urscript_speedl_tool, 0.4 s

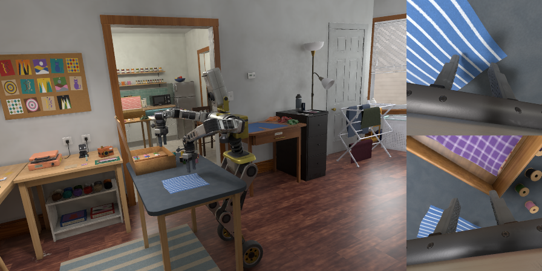R -326 420 1735, 0 100 0, 38 0 93, 50. L -121 564 1555, 0 100 0, 55 0 84, 50. Base. Camera 1416, -2 21 98, 100 7 0

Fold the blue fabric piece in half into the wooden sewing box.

speedl(in_tool([-0.126, -0.074, 0.027, 0.00, 0.01, 0.62]), a=5) # right
rq_move(139) # right
speedl(in_tool([-0.088, -0.170, -0.033, 0.00, 0.01, 0.51]), a=5) # left
rq_move(139) # left
set_base([0.000, 0.000, 0.000])
